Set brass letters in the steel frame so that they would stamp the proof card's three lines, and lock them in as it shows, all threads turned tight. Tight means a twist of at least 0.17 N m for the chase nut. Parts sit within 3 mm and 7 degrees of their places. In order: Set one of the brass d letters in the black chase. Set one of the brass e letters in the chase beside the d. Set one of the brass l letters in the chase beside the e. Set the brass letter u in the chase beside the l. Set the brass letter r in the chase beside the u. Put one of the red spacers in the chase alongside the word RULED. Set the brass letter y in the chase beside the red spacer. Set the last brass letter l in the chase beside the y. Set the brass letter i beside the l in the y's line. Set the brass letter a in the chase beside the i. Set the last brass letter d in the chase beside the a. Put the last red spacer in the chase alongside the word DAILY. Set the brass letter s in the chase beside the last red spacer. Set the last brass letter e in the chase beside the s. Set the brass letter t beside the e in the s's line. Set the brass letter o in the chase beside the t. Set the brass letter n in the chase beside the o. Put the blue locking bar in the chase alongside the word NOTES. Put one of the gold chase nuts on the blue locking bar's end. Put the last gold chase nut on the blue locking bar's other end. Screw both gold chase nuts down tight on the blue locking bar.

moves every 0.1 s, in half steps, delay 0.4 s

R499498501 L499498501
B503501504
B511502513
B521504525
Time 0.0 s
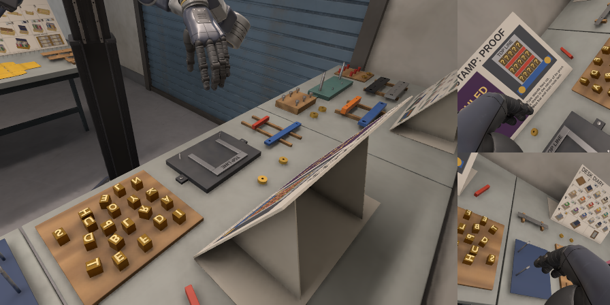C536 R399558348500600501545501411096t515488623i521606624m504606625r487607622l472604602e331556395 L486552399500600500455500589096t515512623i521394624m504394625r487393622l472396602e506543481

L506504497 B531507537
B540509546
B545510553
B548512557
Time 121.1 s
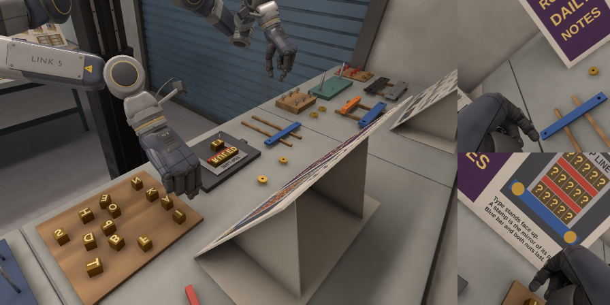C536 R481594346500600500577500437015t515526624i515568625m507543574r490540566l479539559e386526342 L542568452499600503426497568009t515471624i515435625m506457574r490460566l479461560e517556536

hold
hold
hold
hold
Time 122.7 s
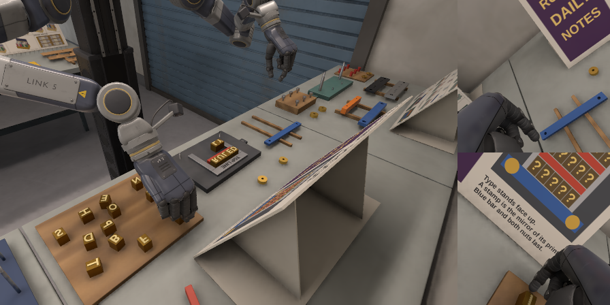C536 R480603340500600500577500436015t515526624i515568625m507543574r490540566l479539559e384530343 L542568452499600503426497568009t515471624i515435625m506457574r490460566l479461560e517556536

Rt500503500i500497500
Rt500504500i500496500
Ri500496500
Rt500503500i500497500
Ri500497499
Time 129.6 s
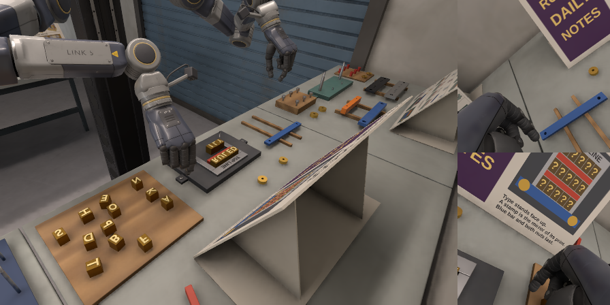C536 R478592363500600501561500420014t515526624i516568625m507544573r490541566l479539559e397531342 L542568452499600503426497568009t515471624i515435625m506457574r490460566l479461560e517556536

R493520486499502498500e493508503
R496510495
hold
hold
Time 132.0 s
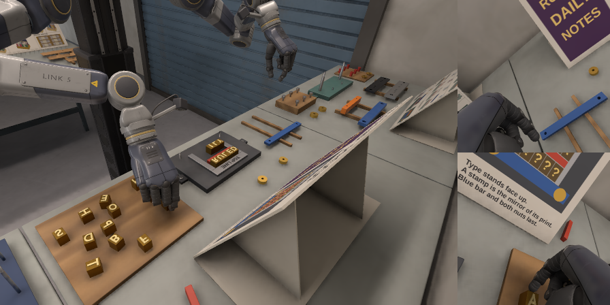C536 R472603349500600500556500417014t515526624i516567625m507544574r490540566l479539560e385535344 L542568452499600503426497568009t515471624i515435625m506457574r490460566l479461560e517556536

Rt501507499i501492498m500500498r500500498l500500498
Rt501512497i502488496m500500497r500500497l500500497
Rm500500497r500500497l501500497
R498488501t501513496i502487496m500500497r500500497
R498468501m500500497r500500497l501501498
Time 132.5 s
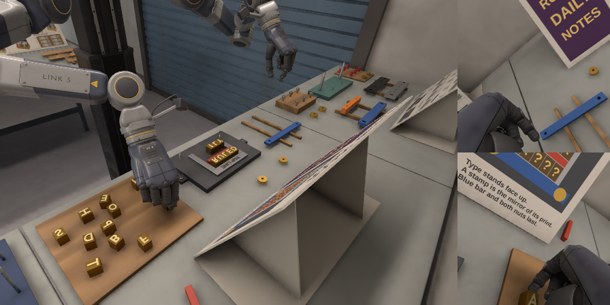C536 R472603349500600500556500417010t515529624i516564625m507544574r490540566l479539559e385535344 L542568452499600503426497568009t515471624i515435625m506457574r490460566l479461560e517556536

R501456506m500500497r500500497l500500498e506472493
R503458516m500500497r500500497l500500498
R511466532501498502500m500500497l500500498
R518474549501496502500m500500497r500501497l500501498
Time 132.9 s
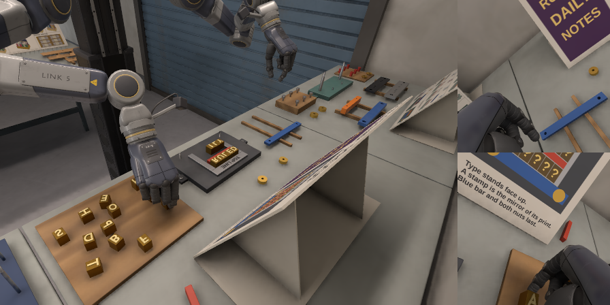C536 R472602349500600500556500417008t515530624i516562625m507544570r490540562l479539556e384535344 L542568452499600503426497568009t515471624i515435625m506457574r490460566l479461560e517556536

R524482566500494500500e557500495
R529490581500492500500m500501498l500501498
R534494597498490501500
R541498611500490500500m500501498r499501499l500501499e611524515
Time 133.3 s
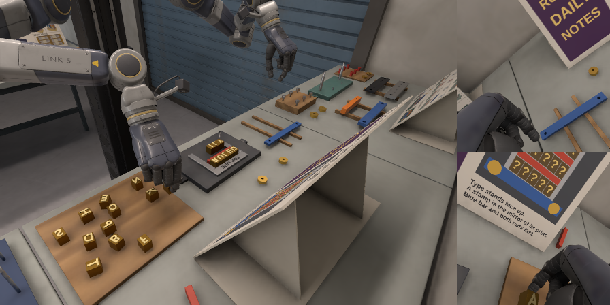C536 R474594354500600501556501417008t515531624i516563625m507544566r490540559l479540553e387530343 L542568452499600503426497568009t515471624i515435625m506457574r490460566l479461560e517556536

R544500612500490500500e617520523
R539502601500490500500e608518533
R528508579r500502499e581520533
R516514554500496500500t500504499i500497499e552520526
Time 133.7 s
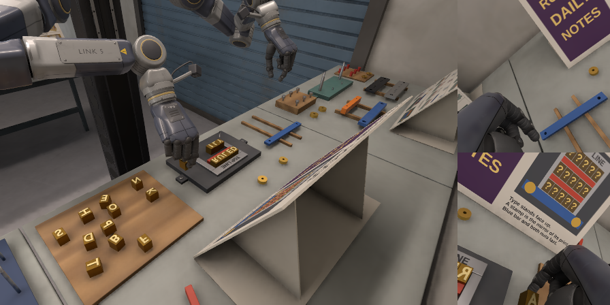C536 R481592373500600500561500421008t515531624i516563625m507545564r490541557l478541551e402533342 L542568452499600503426497568009t515471624i515435625m506457574r490460566l479461560e517556536

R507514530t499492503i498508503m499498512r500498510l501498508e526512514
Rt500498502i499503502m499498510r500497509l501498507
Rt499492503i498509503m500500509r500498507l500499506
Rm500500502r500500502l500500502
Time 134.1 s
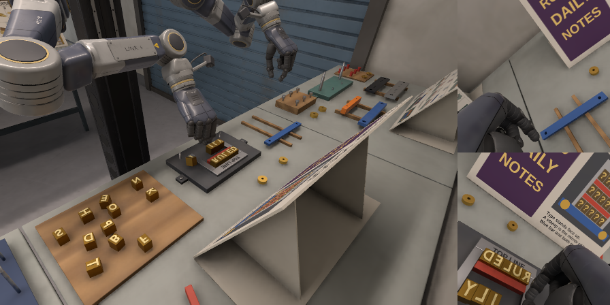C536 R489593393499600500566500425000t516540621i517552622m507545562r490543556l478541551e425537348 L542568452498600503426497568009t515471624i515435625m506457574r490460566l479461560e517556536

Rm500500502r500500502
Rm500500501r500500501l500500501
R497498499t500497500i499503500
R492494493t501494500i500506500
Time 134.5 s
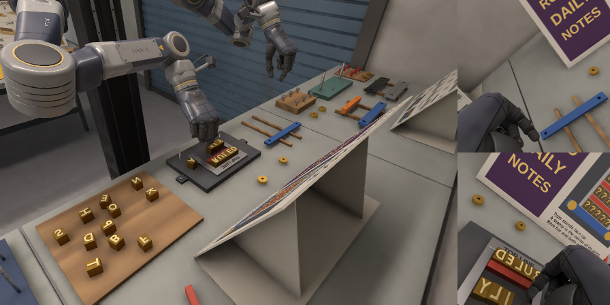C536 R490594395499600500566500425002t515534624i516559625m506543573r490540565l479539558e428539351 L542568452499600503426497568009t515471624i515435625m506457574r490460566l479461560e517556536

R485490483t500495500
R473490466499496498500
R463496449499492498500
R460500443500488500500e412474468
R463502449502486499500e414472476
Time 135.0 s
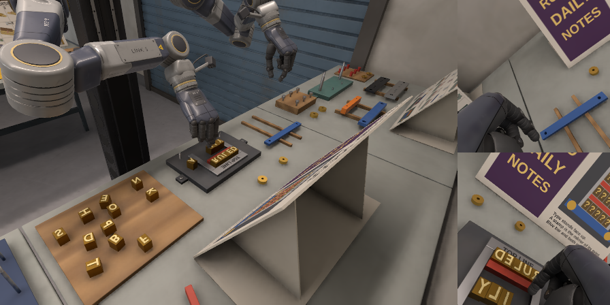C536 R490594395499600500566500425010t515529625i515564625m506544574r490540566l478539559e428538350 L542568452498600503426497568009t515471624i515435625m506457574r490460566l479461560e517556536

R471504463502490499500
R480508476500494500500
R490506489
hold
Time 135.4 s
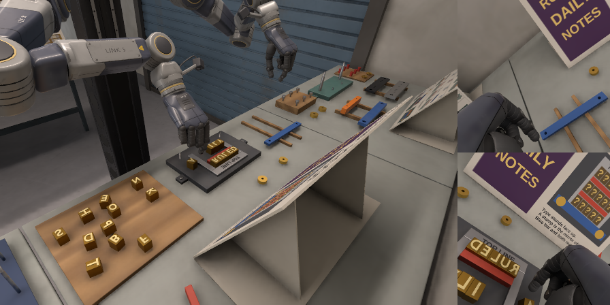C536 R483593385500600499570500429014t515526625i515568626m506544574r490540566l478539559e413535344 L542568452498600503426497568009t515471624i515435625m506457574r490460566l479461560e517556536

hold
hold
R506502508500490500500
R512506516500478500500
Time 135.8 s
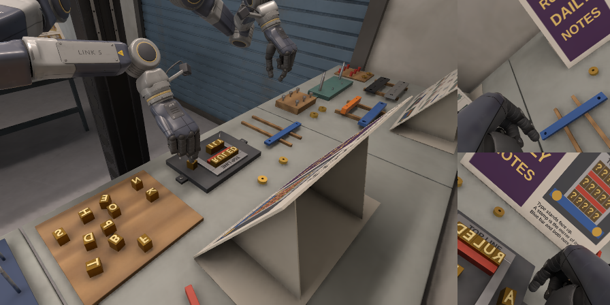C536 R479595379500600500574500433015t515526625i515568626m506544574r490540566l478539559e403532342 L542568452499600503426497568009t515471624i515435625m506457574r490460566l479461560e517556536

R513508518500476500500
R511508515500480500500
R506504508500488500500
hold
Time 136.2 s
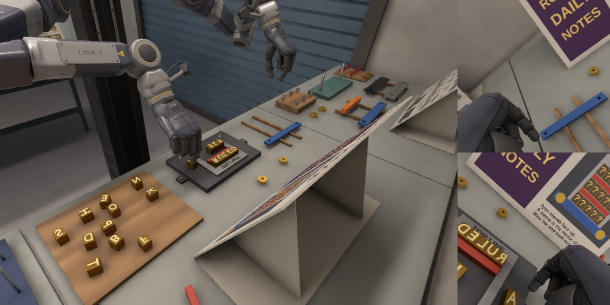C536 R480595380500600500578500437015t515526625i515568626m506544574r490540566l478539559e403532342 L542568452499600503426497568009t515471624i515435625m506457574r490460566l479461560e517556536

hold
R498512501501498497500e498500501
R498524501
R498524501
